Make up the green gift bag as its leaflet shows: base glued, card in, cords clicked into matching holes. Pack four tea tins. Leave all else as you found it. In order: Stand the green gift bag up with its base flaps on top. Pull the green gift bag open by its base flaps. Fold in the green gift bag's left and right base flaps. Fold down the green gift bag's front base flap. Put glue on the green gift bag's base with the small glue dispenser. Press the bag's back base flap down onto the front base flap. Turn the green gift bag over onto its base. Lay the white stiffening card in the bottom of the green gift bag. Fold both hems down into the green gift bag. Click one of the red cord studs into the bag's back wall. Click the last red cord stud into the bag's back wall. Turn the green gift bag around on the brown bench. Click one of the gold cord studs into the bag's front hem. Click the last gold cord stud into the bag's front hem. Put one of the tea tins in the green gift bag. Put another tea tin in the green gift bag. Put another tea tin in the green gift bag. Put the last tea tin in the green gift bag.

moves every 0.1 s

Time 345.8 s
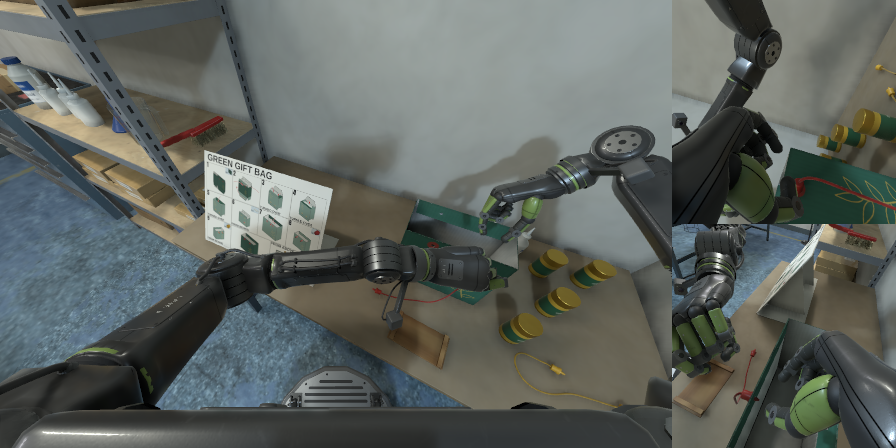C550 R589594328480590461410500544015t515526624i515568625m506544574r490540566l479540560e629572268 L575604309568563538427551545017t517475606i517431607m507456574r490460566l478461560e451599302 E500550

hold
hold
B499499500
B493494500
R499498498 B483484501
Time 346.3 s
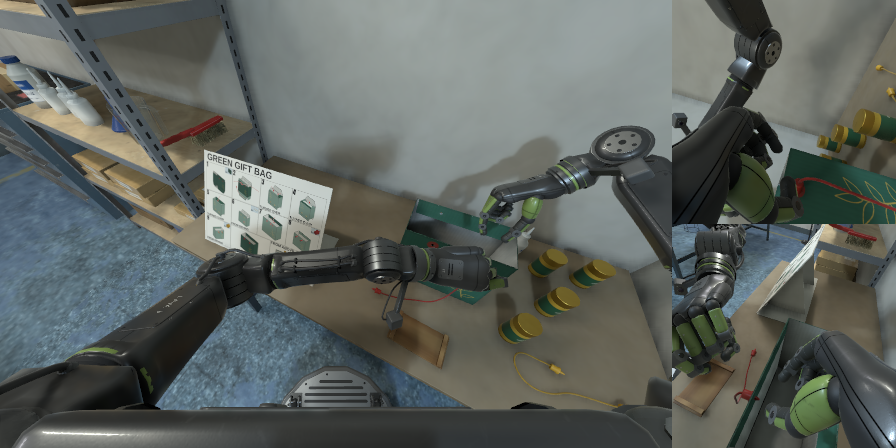C550 R589594328481590460410500544015t515526624i515568625m506544574r490540566l479540560e630572267 L575604308568563538427551545017t517475606i517431607m507456574r490460566l478461560e452599301 E500550

L502498495500500500500 B472473502
B465467503
B463464503
L500500499 B467468502
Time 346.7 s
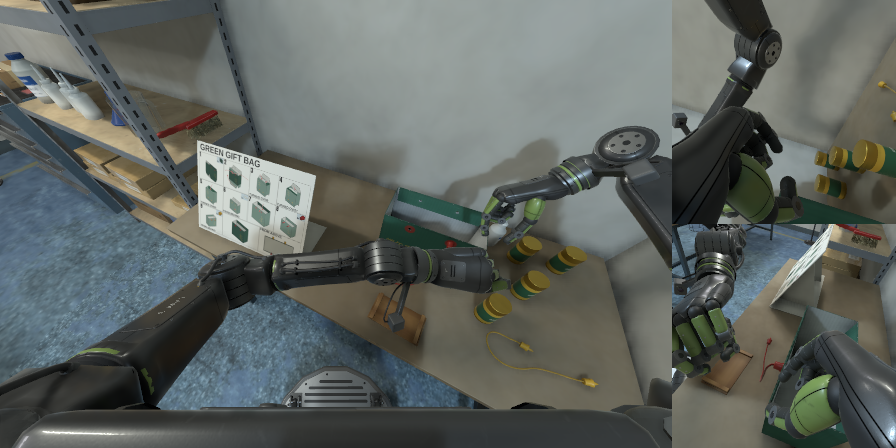C550 R590594327480590461410500544015t515526624i515568625m506544574r490540566l479540560e629571267 L575604308568563538427551545017t517475606i517431607m507456574r490460566l478461560e451599302 E500550

B474475501
B485486501
hold
hold
